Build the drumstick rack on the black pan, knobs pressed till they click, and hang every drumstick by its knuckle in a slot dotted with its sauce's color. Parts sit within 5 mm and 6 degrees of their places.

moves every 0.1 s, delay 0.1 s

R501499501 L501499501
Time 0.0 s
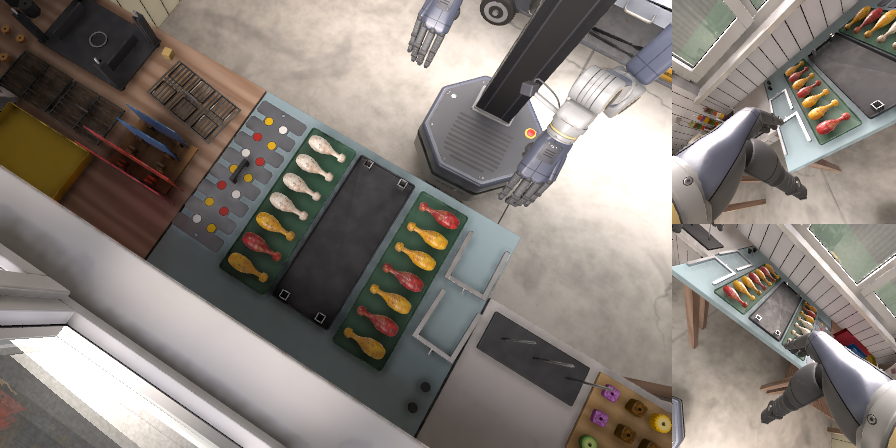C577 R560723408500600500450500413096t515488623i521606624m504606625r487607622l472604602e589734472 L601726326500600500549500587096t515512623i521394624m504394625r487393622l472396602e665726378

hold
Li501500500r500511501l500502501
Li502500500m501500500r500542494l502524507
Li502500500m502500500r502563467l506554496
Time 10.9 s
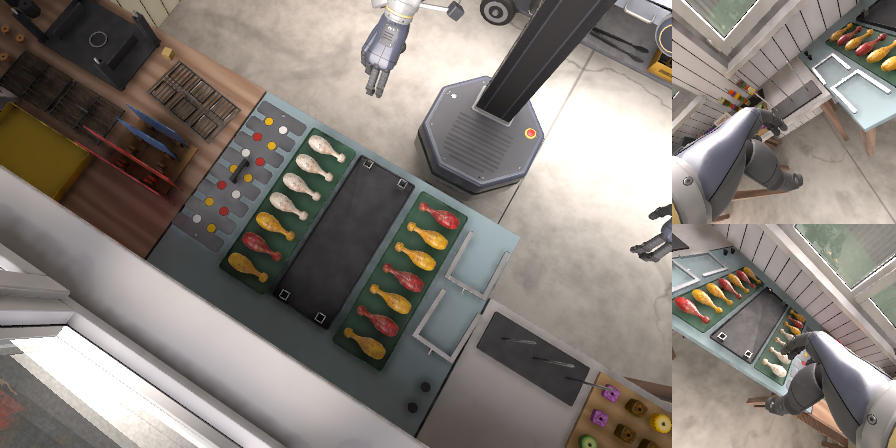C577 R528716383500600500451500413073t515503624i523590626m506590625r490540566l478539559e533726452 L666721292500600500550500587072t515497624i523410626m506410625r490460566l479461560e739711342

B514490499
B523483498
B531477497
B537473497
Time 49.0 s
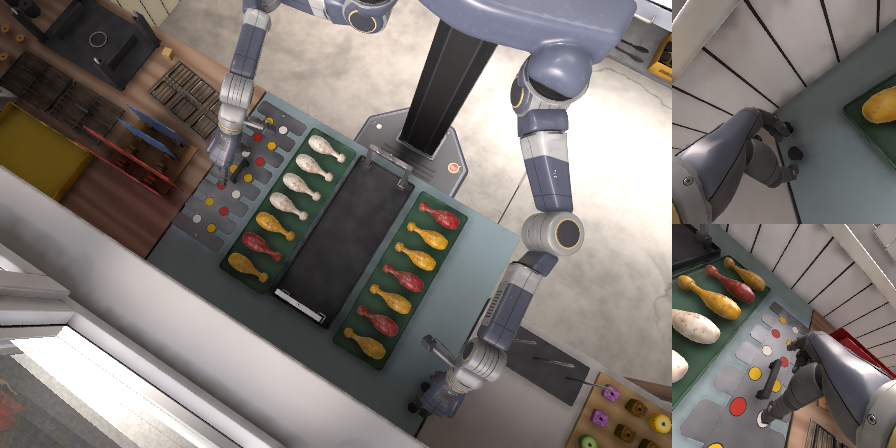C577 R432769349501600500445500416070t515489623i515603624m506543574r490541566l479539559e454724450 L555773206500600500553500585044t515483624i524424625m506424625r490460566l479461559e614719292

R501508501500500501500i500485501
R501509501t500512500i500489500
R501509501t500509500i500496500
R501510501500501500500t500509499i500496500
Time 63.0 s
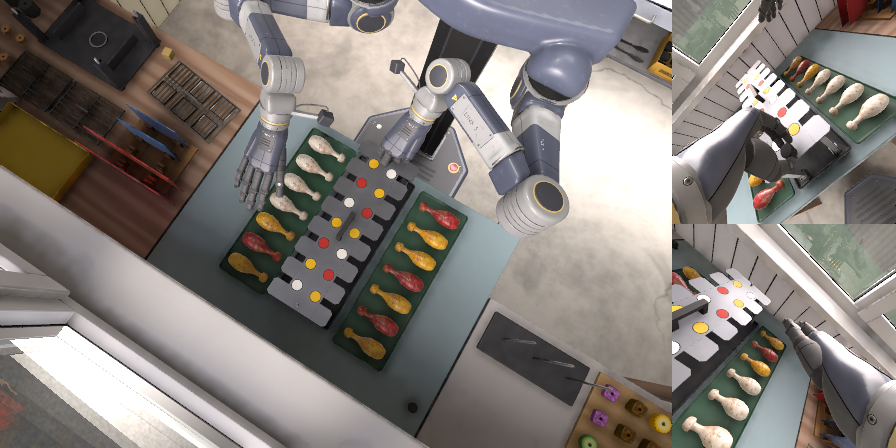C577 R471727332502600493464495407029t555604574i527643597m504653602r482645598l460622585e445700426 L534738346500600500567500574023t514474624i524436625m506435626r490457556l478458551e587681297

R525508515493483499500e503524522 L502480498t500511500i500488500m500488500r500502504l500501504
R526508515493483499500e504526522 L504477486t500509500i500488500m500489500l500501503
R526509515494483498500e506527519 L506480471500499500500r500502507l501502506
R526509514494482498500e507527519 L509490458500498500500r500500504l500501503e549509490
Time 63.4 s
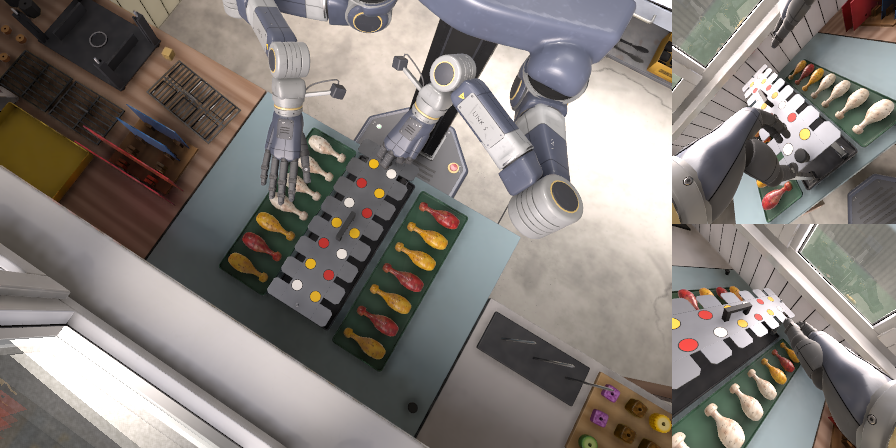C577 R482731338507599484490485402030t555604574i527643597m504653602r482645598l460622585e447711436 L535729337500600500566500575044t514483624i524424625m506424626r490459562l478460556e597680295

R525509513494482499500 L510501450500498500500r500500504l500500503e555517491
R525509514494483499500 L510506447500498500500l500500502e554524494
R525509515494483498500 L510507447500497500500r500500502e550521499
R525509515494483498500 L511507447r500500502
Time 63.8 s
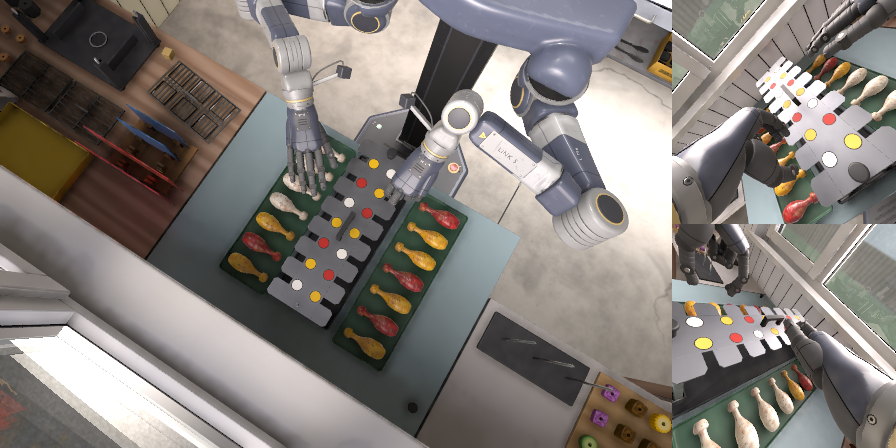C577 R492735343513597478513477404030t555604574i527643597m504653602r482645598l460622585e452724444 L539731316501600501564499577045t514483624i524423625m506423626r490459564l478460558e620689292

R525509514494483499500 L510506447499498501500l501500501
R524509514494483499500 L510506447499497501500r500501501
R524509514494483499500 L510506447e525513507
R524509515494483499500 L510506448499498500500e518511506
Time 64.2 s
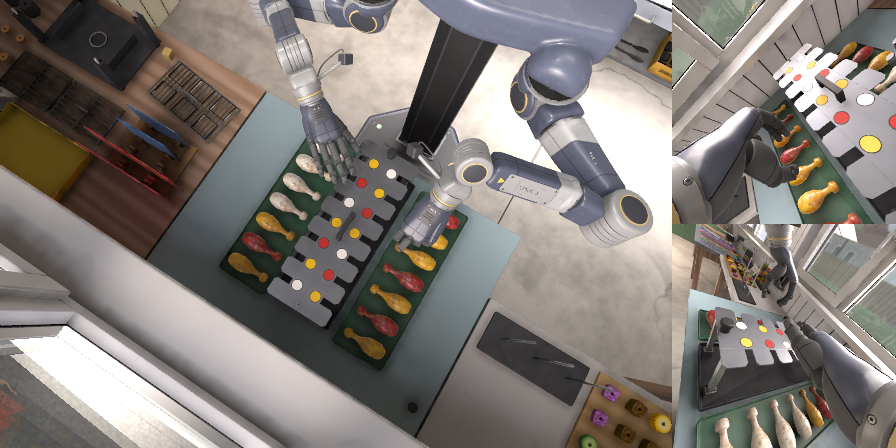C577 R504740349522594473540466415030t555604574i527643597m504653602r482645598l460622585e459736449 L543734289500600500561500579045t514483624i524423625m506423626r490460566l479460559e635697295

R524509515494482499500 L510506448499497500500e514509505
R524509514494482499500 L510506448
R525510513494483499500e515518502 L509506448500498500500
R528510512494483499500 L509506447500497500500
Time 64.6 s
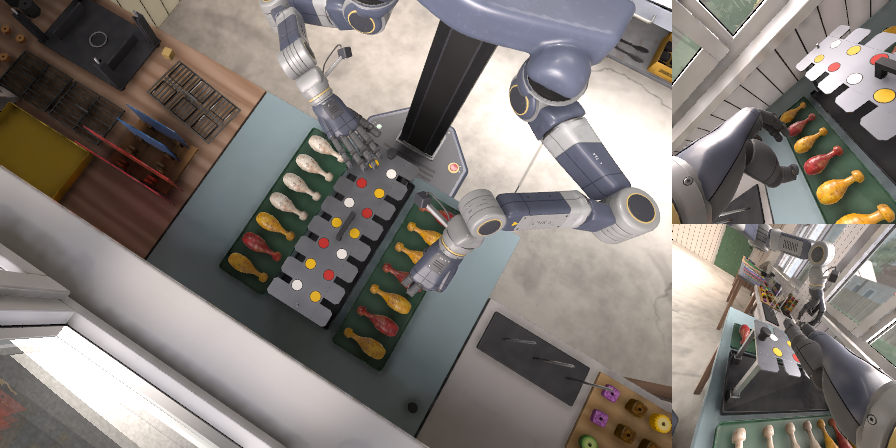C577 R516744355531591471560458432030t555604574i527643597m504653602r482645598l460622585e466746451 L547737265501600501558499581045t514483624i524423625m506423626r490460566l479460559e639701297

R531512508495483499500 L510506448499497500500
R537515497496487499500 L510506448
R541517485497491499500 L509506448499498501500e490504496
R542517478 L508505451499497501500
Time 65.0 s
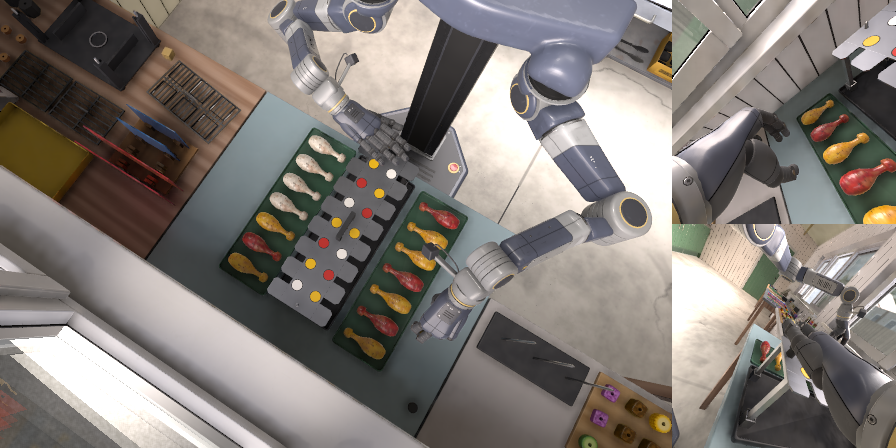C577 R533751352537588472570453446030t555604574i527643597m504653602r482645598l460622585e468753443 L552740241500600500555500584045t514483624i524423625m506423626r490460566l479460559e637704296

R539516474499499500500 L508505455
R532512477 L505504465499499500500
R524509483 L504502476
R513509491 L501499489499499500500
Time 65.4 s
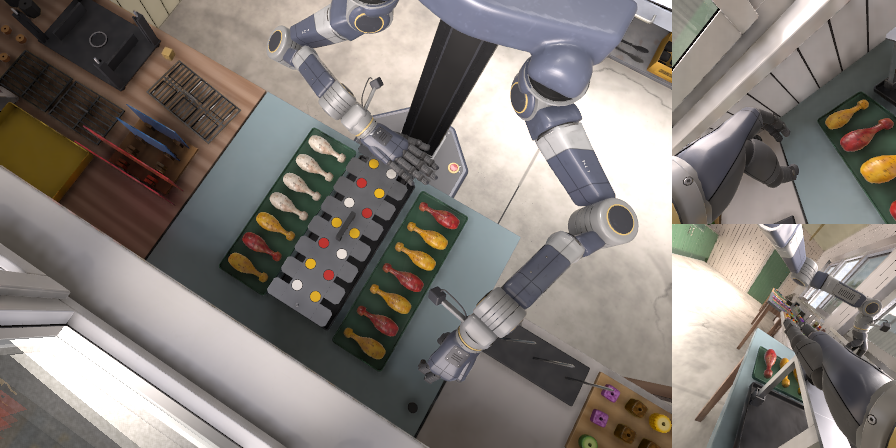C577 R545756343537589472571453447030t555604574i527643597m504653602r482645598l460622585e468757427 L554742227500600500554499584045t514483624i524423625m506423626r490460566l479460559e631705294

R504511498 L500498499
R500512500
R499515500
R498520499
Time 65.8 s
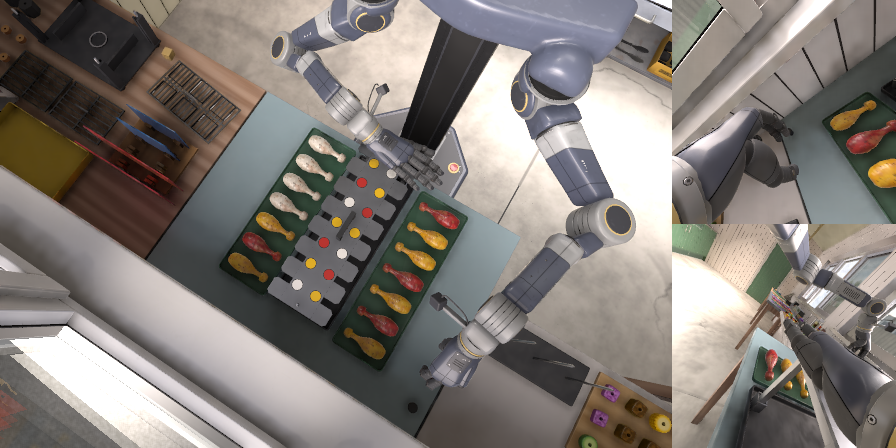C577 R546758342536588470571453447030t555604574i527643597m504653602r482645598l460622585e469758428 L554742227500600500553500585045t514483624i524423625m506423626r490460566l479460559e631705293

R498523498
R499524498
hold
R499500499500500499500
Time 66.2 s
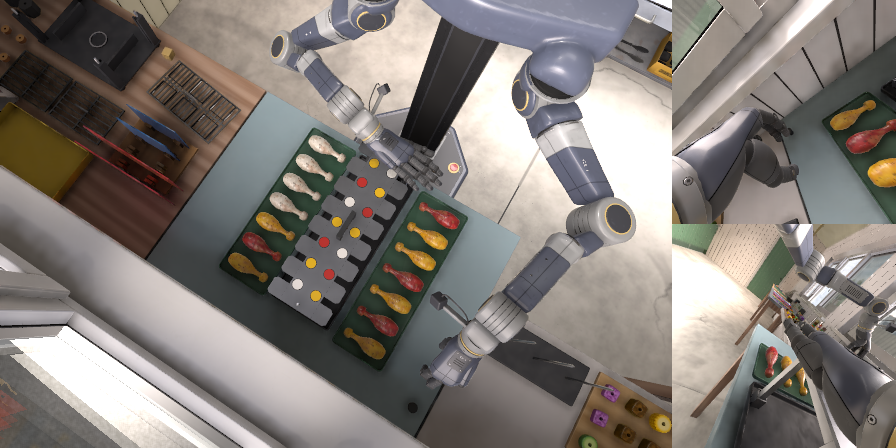C577 R546759342533590470572456447030t555604574i527643597m504653602r482645598l460622585e469757427 L554742227500600500553500585045t514483624i524423625m506423626r490460566l479460559e631705293

hold
hold
hold
hold
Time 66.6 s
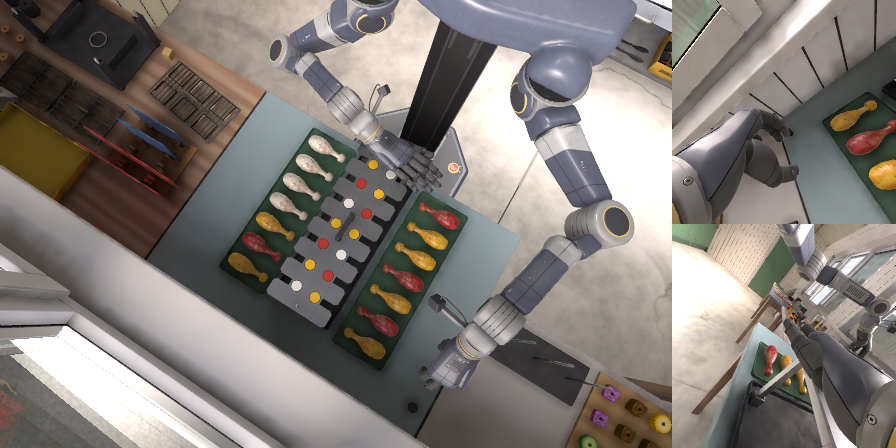C577 R545758342532590471572456447030t555604574i527643597m504653602r482645598l460622585e468757426 L554742226500600500553500585045t514483624i524423625m506423626r490460566l479460559e631705293

R500500501
hold
R499499500
hold
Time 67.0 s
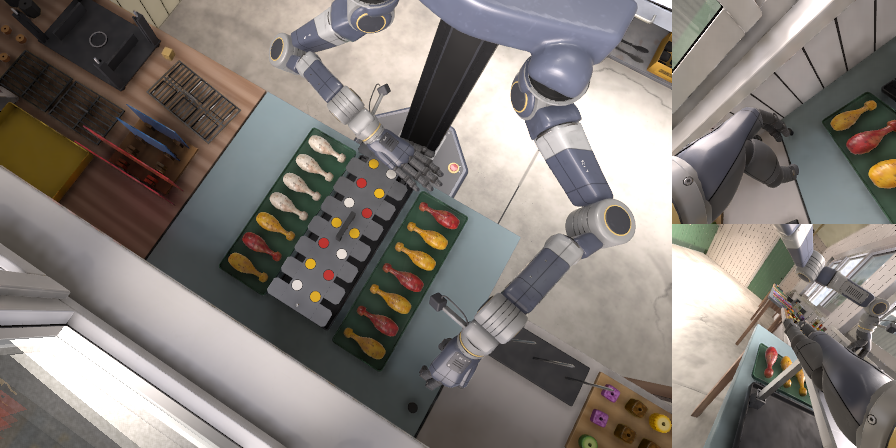C577 R546758342534590471572456447030t555604574i527643597m504653602r482645598l460622585e469757426 L554742226500600500553500585045t514483624i524423625m506423626r490460566l479460559e631705293

R500500501
R500502501
R499506501500500498500
R499509501 L500500501
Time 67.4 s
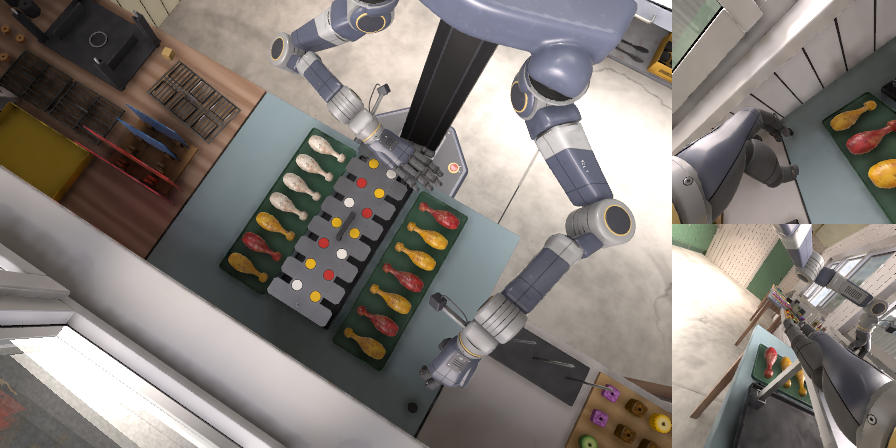C577 R546758342535589470571454447030t555604574i527643597m504653602r482645598l460622585e469758427 L554742226500600500553500585045t514483624i524423625m506423626r490460566l479460559e631705293

R498513500501500498500
R498516500501499497500
R498520500501499496500
R498521499
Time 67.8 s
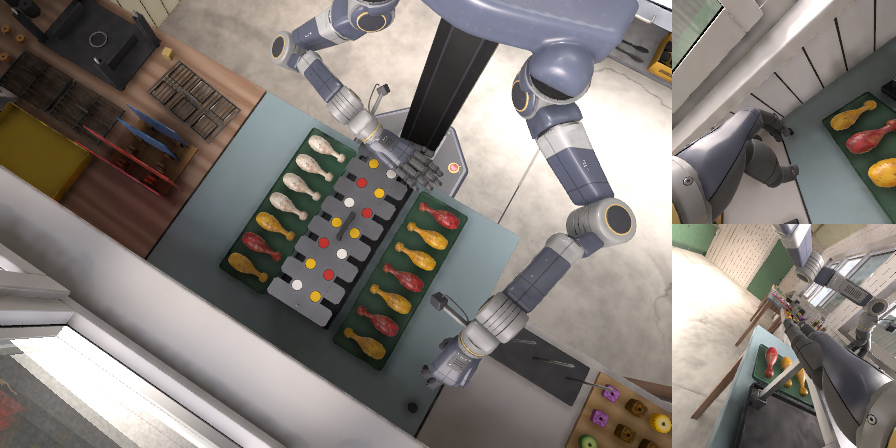C577 R546758342535589471571455447030t555604574i527643597m504653602r482645598l460622585e469757427 L554742226500600500553500585045t514483624i524423625m506423626r490460566l479460559e631705293

hold
R499500501500500499500
hold
hold
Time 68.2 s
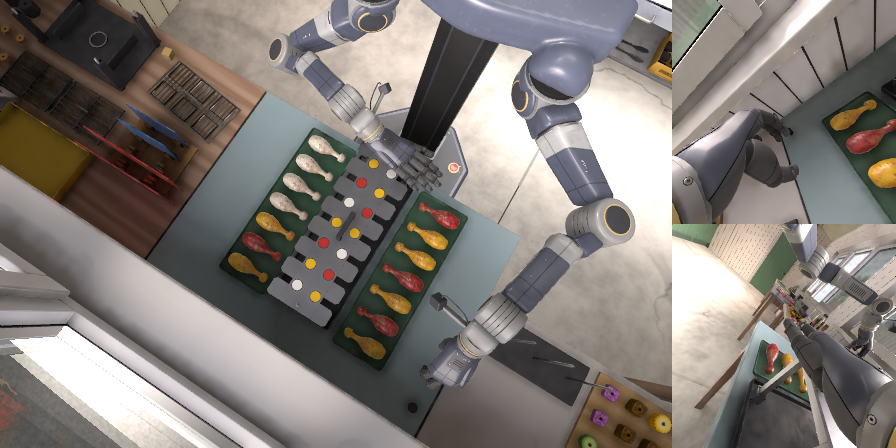C577 R545758342532590471573457446030t555604574i527643597m504653602r482645598l460622585e468757425 L554743226500600500553500585045t514483624i524423625m506423626r490460566l479460559e631706293

hold
R501501502
R500500501
R499499500
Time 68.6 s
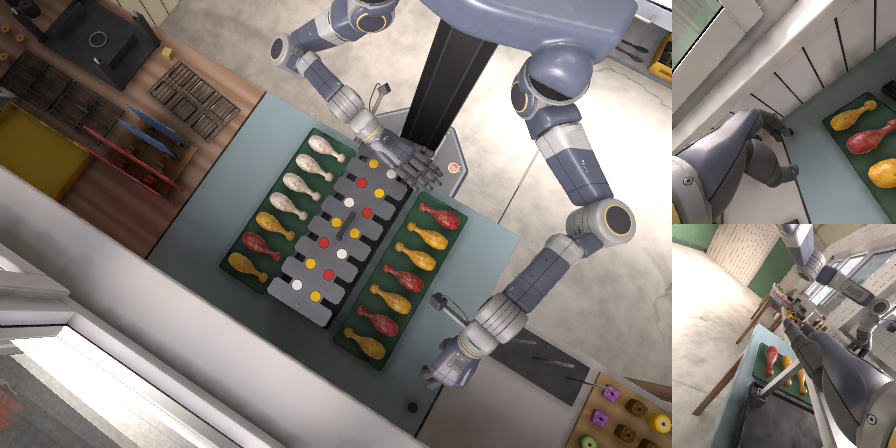C577 R546758342533590471572456446030t555604574i527643597m504653602r482645598l460622585e469757426 L554742226500600500553500585045t514483624i524423625m506423626r490460566l479460559e631705293

R500499500
hold
hold
hold
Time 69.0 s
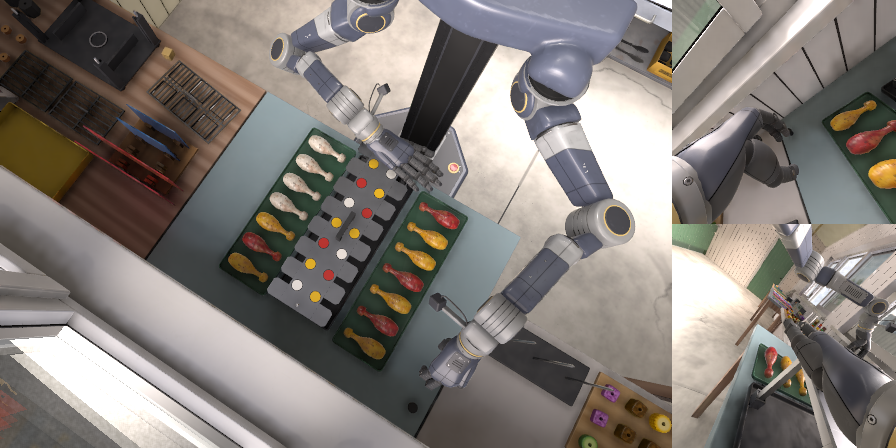C577 R546758342534589471572455446030t555604574i527643597m504653602r482645598l460622585e469758426 L554742226500600500553500585045t514483624i524423625m506423626r490460566l479460559e631705293

R498493502500499497500
R494486504500499495500
R484486512500500496500
R474489522
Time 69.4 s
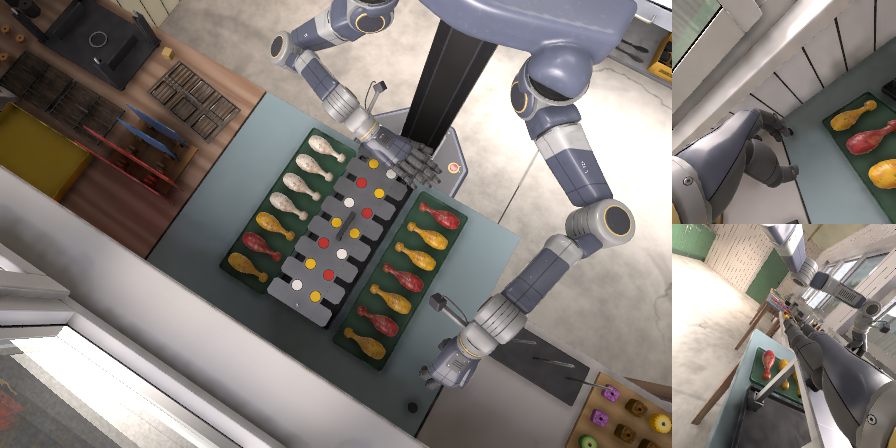C577 R542754344539588471570452447030t555604574i527643597m504653602r482645598l460622585e469757430 L554742226500600500553500585045t514483624i524423625m506423626r490460566l479460559e631705293

R467487527e500489539
R464485527e501487537
R462484523500502500500e504487532
R460483516501505501500
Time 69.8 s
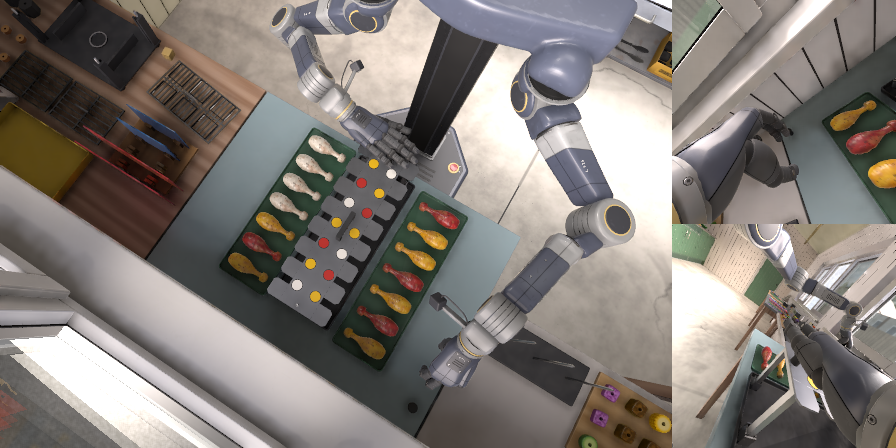C577 R524746356538587469568451445030t555604574i527643597m504653602r482645598l460622585e470752447 L554742226500600500553500585045t514483624i524423625m506423626r490460566l479460559e631705293

R458483505502509501500
R457484494502512501500
R457485487502515502500
R459486485502516502500e485482500
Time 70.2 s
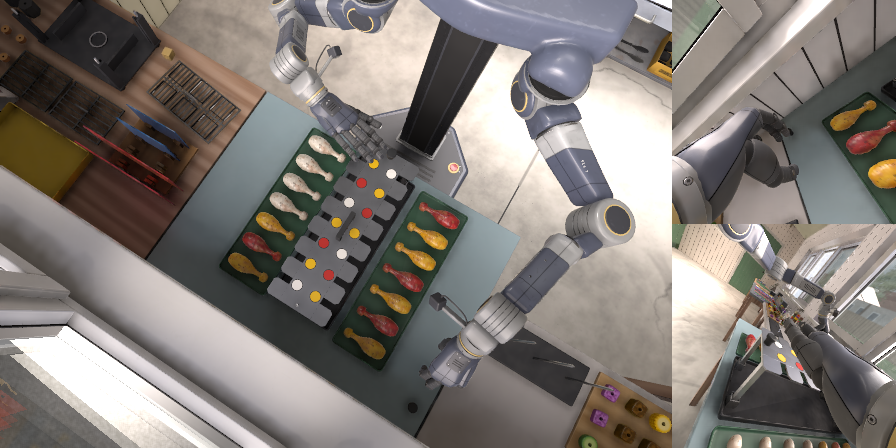C577 R507740353532589466558454433030t555604574i527643597m504653602r482645598l460622585e468747452 L554742226500600500553500585045t514483624i524423625m506423626r490460566l479460559e631705293

R462486485501515501500e486482500
R465487487501514501500
R473490490501511502500
R483494494500507501500
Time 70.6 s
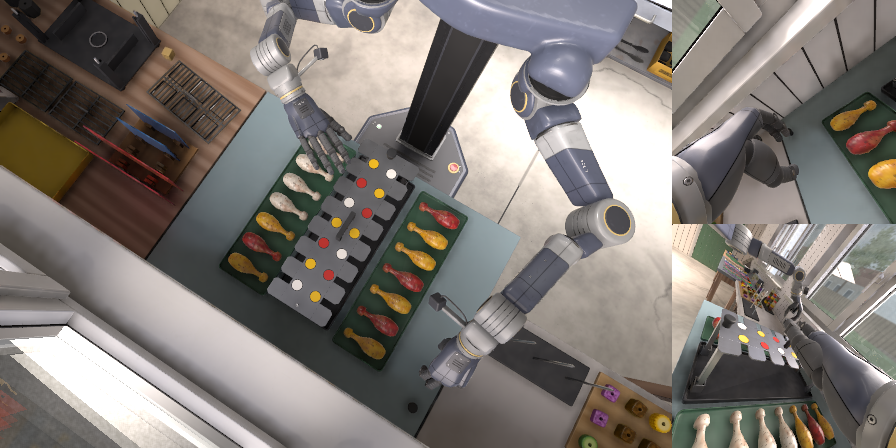C577 R491735347522590462543456421030t555604574i527643597m504653602r482645598l460622585e463740451 L554742226500600500553500585045t514483624i524423625m506423626r490460566l479460559e631705293

R492497497
R498499500
R500500501500500501500
hold
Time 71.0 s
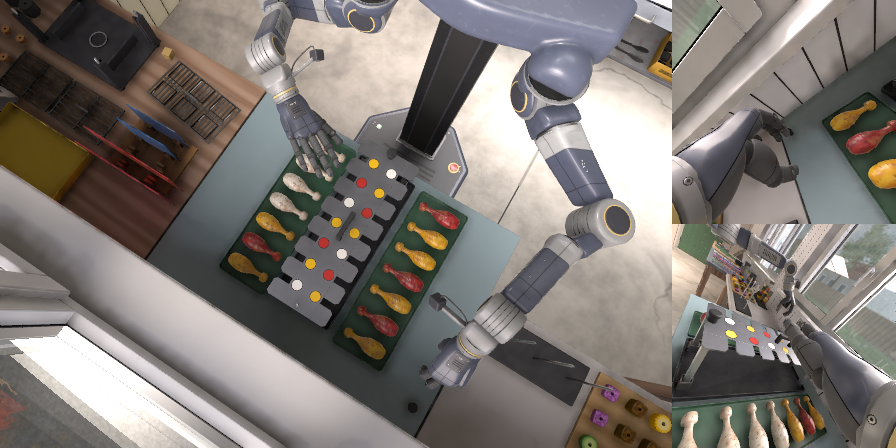C577 R489734346521590462542456421030t555604574i527643597m504653602r482645598l460622585e462740451 L554742226500600500553500585045t514483624i524423625m506423626r490460566l479460559e631705293

hold
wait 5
B504500500
B514500500
B526500500
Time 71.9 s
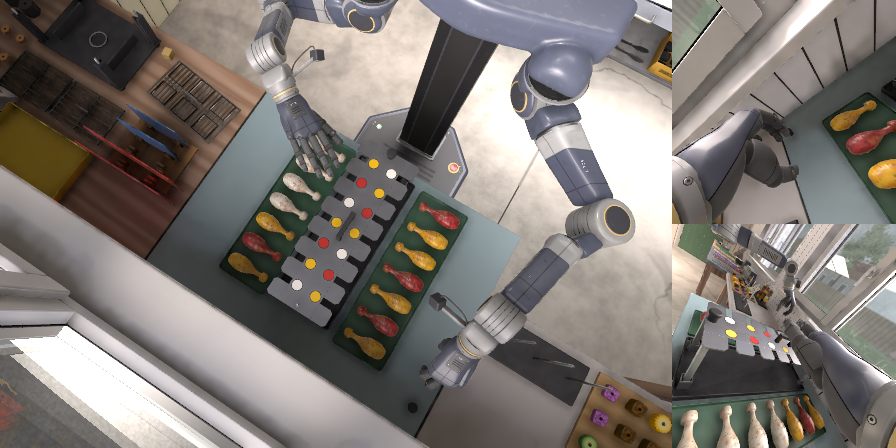C577 R489734345521590461542456421030t555604574i527643597m504653602r482645598l460622585e461740449 L553741225500600499553501585045t514483624i524423625m506423626r490460566l479460559e630705291

R498502498 B532500500
B529500500
B517500500
hold
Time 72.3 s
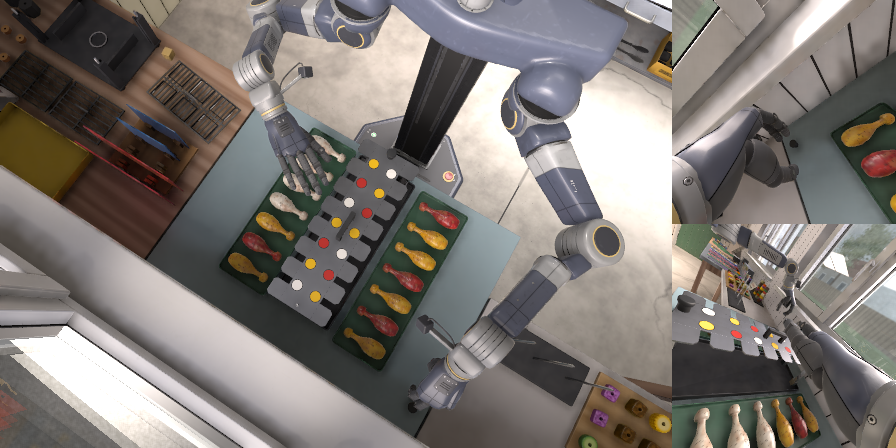C577 R481735332521590462542457420030t555604574i527643597m504653602r482645598l460622585e455740439 L545744213501600501553499585045t514483624i524423625m506423626r490460566l479460559e623705281

hold
hold
hold
hold
